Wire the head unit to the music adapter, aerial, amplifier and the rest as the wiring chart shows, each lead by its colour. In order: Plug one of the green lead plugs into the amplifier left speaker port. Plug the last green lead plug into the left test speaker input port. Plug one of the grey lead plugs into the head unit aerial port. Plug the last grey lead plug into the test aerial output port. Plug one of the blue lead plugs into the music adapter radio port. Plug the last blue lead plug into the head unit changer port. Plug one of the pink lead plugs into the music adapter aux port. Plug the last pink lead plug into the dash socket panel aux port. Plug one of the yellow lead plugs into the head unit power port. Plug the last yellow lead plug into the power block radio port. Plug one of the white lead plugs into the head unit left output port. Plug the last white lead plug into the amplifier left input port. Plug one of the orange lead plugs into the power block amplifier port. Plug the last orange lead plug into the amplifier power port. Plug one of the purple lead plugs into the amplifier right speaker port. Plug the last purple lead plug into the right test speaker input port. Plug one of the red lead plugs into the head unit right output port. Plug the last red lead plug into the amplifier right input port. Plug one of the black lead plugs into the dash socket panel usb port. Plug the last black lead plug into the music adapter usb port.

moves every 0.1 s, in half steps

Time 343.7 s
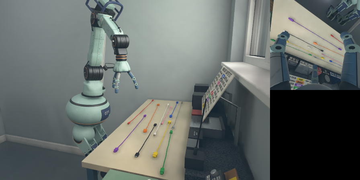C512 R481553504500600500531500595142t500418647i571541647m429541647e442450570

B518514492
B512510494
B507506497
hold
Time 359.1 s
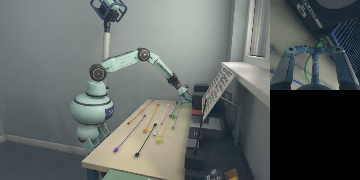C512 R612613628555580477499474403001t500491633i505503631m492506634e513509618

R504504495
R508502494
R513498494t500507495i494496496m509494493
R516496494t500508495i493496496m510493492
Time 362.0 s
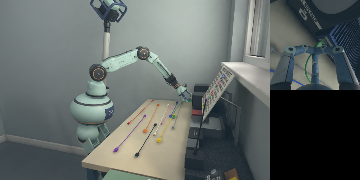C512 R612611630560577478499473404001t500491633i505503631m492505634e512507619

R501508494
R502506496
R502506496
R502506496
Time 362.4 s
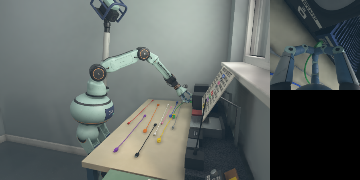C512 R612612629560577478499473404001t500491633i505503631m492505634e513508618

R502504496
R502504496
R507502496
R509500496
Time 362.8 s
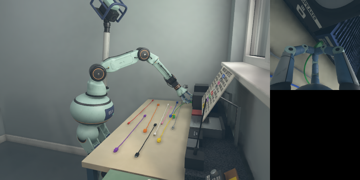C512 R613613628560577478499473404001t500491633i505503631m492506634e513509618

R511498495
R514496496t500508495i494496495m510494492
R516498494i493496495m511493492
R519498492
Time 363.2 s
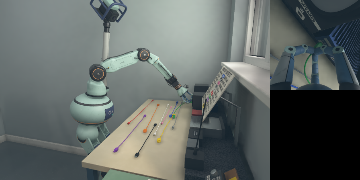C512 R614613628560577478499473404001t500490633i505503631m492505634e514510618

R519500490
R519502490
R522502490
R524504489
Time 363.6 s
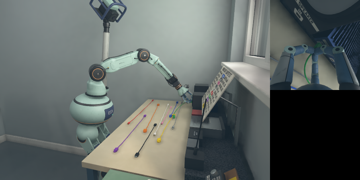C512 R615613628560577478499473404001t500490633i505502630m491505633e514511617

R502502499
R502502499
hold
hold
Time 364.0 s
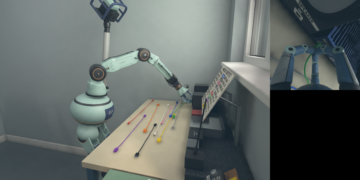C512 R615613628560577478499473404000t500491633i505503631m492505634e514510617

hold
Rt500508494
hold
R509500496
R514500493
R519500492
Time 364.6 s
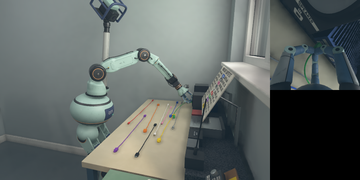C512 R615613628560577478499473404001t500490633i505502631m492505634e514511617

hold
R513502494t500508495i494497496m509495492
R503502498t500503498i500501499m504498496
R500502500t500497499i506504501m497502498
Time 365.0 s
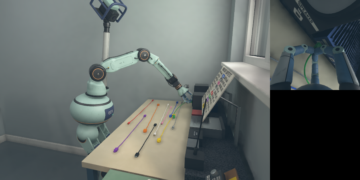C512 R615612627560577478499473404001t500490633i505502630m492505633e514510617

Rt500495500i508505502m495503499
R498498501t500494501i508505503m494503501
R496496501i507504503m496502501
R492490503t500499500i503502501
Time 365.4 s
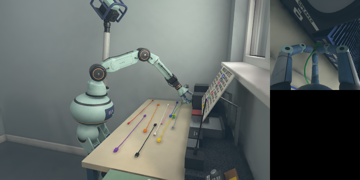C512 R615612627560576478499473404015t500484633i513507632m487508633e514510617

R487482506i502501501
R477472508501504502500i500500501m500499500
R467464512504510499500i499500500
R464462514508524497500
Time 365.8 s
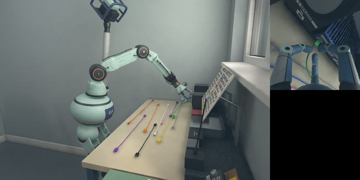C512 R610607629560577477495475403016t500484633i514508633m486508633e511503618

R468466509514540496500
R474476500517550493500
R475486488516552492500
R477492479516552492500
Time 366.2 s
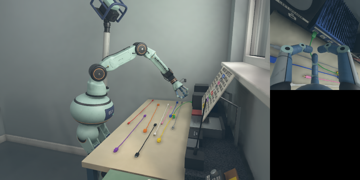C512 R603601629554577466461487409015t500484633i513508633m486507633e508499621

R478494478518552491500
R480496477517554489500
R479498476514554488500
R479498476514552488500
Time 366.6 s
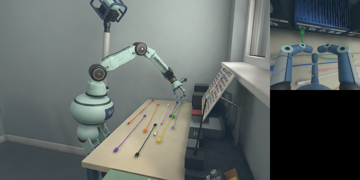C512 R599600624546578457431500427015t500484633i513508633m486507633e508499621

R482498476513552487500
R485498477513552487500
R485500477512554485500
R483502475512554485500
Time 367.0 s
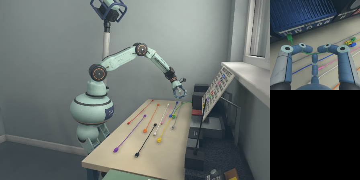C512 R594600618535579449409515461015t500484633i513508633m486507633e508500621

R482502476512552485500
R485500477509552484500
R485498477508552483500
R485500477508552483500
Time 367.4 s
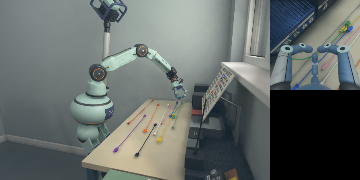C512 R590600612522579443405530506015t500484633i513508633m486507633e510502620

R485500477508552483500
R483502475505552482500
R483500475505552482500
R483500475505554482500
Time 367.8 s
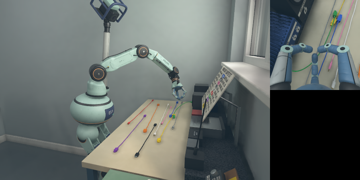C512 R586600607509580441420541544015t500484633i513508633m486507633e511504618

R485500477502552482500
R485502477502552482500
R483502475502552482500
R482502473499552481500
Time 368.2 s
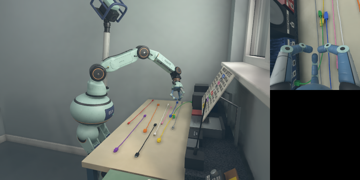C512 R582600602497581441451550571015t500484633i513508633m486507633e513505615

R482504473499552481500
R481506472499552481500
R482504473498552482500
R481506472495554482500
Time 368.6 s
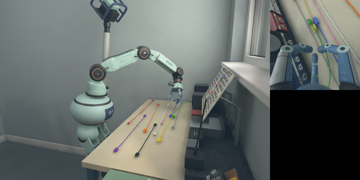C512 R578601596487582444484555582015t500484633i513508633m486507633e514506611

R480508470495552482500
R479510468495552482500
R479512468493552483500
R479516468494540487500
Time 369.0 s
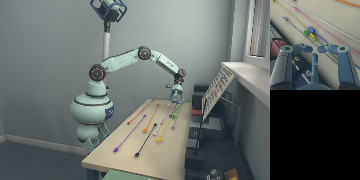C512 R573603589476582448530557576015t500484633i513508633m486507633e515507606

R479520468498518494500
R483516478
R491508489500500500500
hold
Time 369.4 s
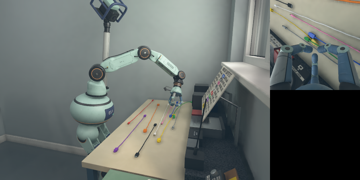C512 R569606584474582449538557573015t500484633i513508633m486507633e515506603

hold
R504516502500492500500t500499500i501500500m499501500
R507532503500486500500
R508538504498482501500t500499500
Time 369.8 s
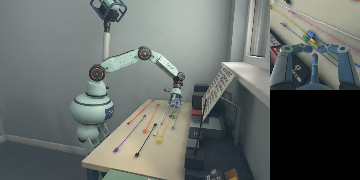C512 R570609584476582448535557574016t500484633i514508633m486508633e516508604

R508534504498482501500
R504530502
R501526497
R501522497
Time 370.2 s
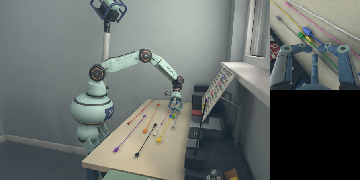C512 R571616585480582446528558577017t500483633i514508633m485508633e517512605

R499518498t500505500i495497500m504498500
R500510500
R500506500t500505500i495497500m504498500
Rt500505500i495497500m505498500
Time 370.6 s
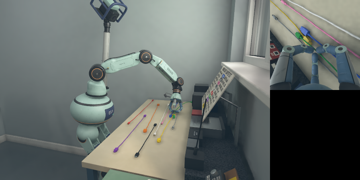C512 R571619585480582446528558577008t500488633i510506633m489506633e518514605

Rt500504500i495497500m504498500
Rt500505500i495497500m504497500
Rt500505500i495497499m504497500
Rt500505500i494497499m505497500
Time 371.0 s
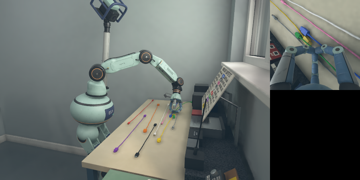C512 R571619585480582446528558577000t500493634i506504635m492505634e518514605

Rt500506499i494496498m506497499
Rt500507498m507496498
Rt500505497i494496495m506496496
Rt500507494i489494491m509494492
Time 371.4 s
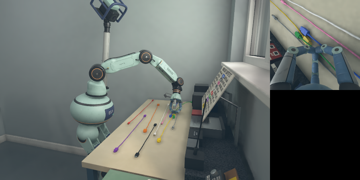C512 R571619584480582446528558577000t500494636i507504637m493505636e518514605

Rt500510492i486492488m512492489
Rt500511492i485491488m514492489
hold
hold
Rm513492489
hold
Ri485492488
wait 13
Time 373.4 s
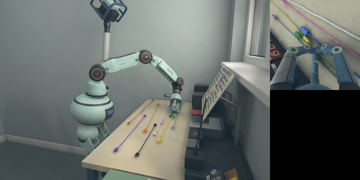C512 R571619584480582446528558577000t500495635i506503636m493504636e518514605

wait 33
R503500498502498499500
R505500497t500508493i488493489m511494490
R503506498t500499496i497498494m503498494
R502512499t500492498i505503496m495502497
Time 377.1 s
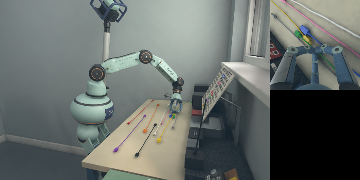C512 R572620584481582446528557577000t500494634i507503635m493504634e518514605

R500512500t500491499i507505497m494504498
R500510500t500505500i495498499m504498500
R500508500t500505500i496498501m504498501
Rt500506500
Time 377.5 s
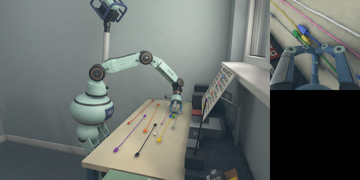C512 R572622584481582446528557577000t500492633i507503633m492504633e518515605

R499506498t500506499i495498500m505498499
Rm506498499
R499506498t500507498i494498499m506497499
Ri498500498m507497498
Rt500505496i494498496m505498496
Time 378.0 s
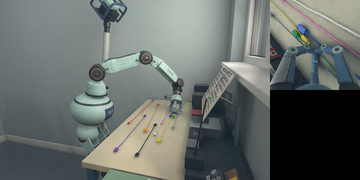C512 R572622584481582446528557577000t500493636i507503635m493503635e518515605

Rt500509493i490496493m509496492
R499506498t500511492i487494491m512494490
R499500498i487494490m512494490
R499492498
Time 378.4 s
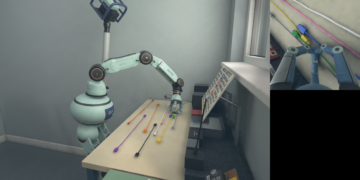C512 R572621584481582446528557577000t500494635i507503634m493503634e518515605

R499484498t500510492
R500478500
R501470504
R502468506
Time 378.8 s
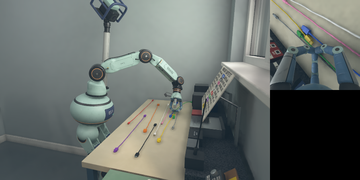C512 R572617584481582446528557577000t500494635i506503634m493503634e517512605

R502470503
R502474503
R501480504
R501486504
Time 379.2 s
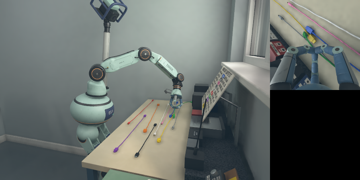C512 R572611585481582446528557577000t500494635i506503634m493503634e516508605

R501492502
hold
hold
hold
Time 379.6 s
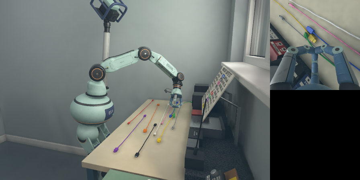C512 R572610586481582446528557577000t500494635i507503634m493503634e516508605

hold
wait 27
R494486506
R488476515
R477476527500508500500
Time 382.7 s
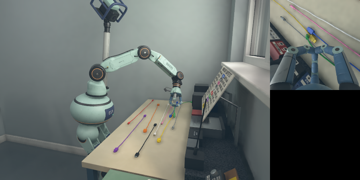C512 R571607587481582446528557577000t500494635i507503634m493503634e514505606

R468486538500520500500
R460498548501534502500
R455512556501542502500
R459528551501542502500
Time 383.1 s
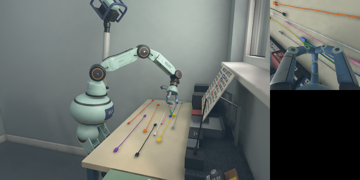C512 R562607597469582452545557569000t500494635i506503634m493503634e513504609

R468540538501536502500
R479544526501528502500
R487544516500518500500
R493538507500508500500
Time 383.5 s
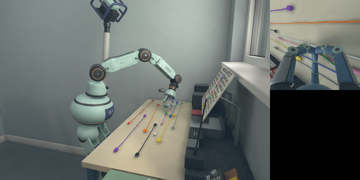C512 R557616604460582459558557558000t500494635i506503634m493503634e516511611

R496530505i487494491
R498516501t500505494i492496493m508496493
R500504500t500497497i500501497m500501496
Rt500491498i506504498m494504498
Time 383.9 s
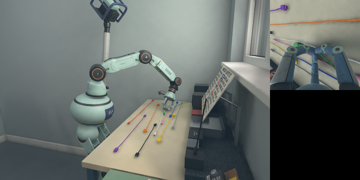C512 R556620604459582460558557557000t500493634i507503634m493503634e517514611

Rt500492499i507505499m493505499
Ri506504501
Ri503502501m497501501
hold
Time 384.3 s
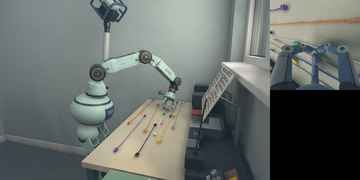C512 R556620604459582460558557558015t500485633i513508632m486508633e517514611

R500498500
R500488500
R499478498
R493476486
